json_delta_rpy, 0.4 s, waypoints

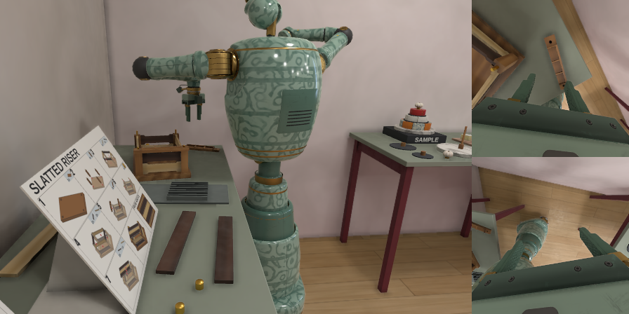R 361 -344 372, 0 -1 -100, -1 -100 1, 110. L 385 191 167, 0 0 -100, 29 -96 0, 58. Base. Camera -1073 853 485, 81 -51 -31, -52 -85 4

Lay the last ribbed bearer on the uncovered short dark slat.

{"right": {"position": {"x": 0.2, "y": 0.5, "z": 0.1}, "rotation": {"roll": -0.1, "pitch": 0.1, "yaw": 0.0}}, "left": {"position": {"x": 0.2, "y": 0.4, "z": -0.1}, "rotation": {"roll": -0.1, "pitch": 0.0, "yaw": 0.0}}, "base": {"forward": -0.6, "left": 4.5, "turn_left": -5.3}}
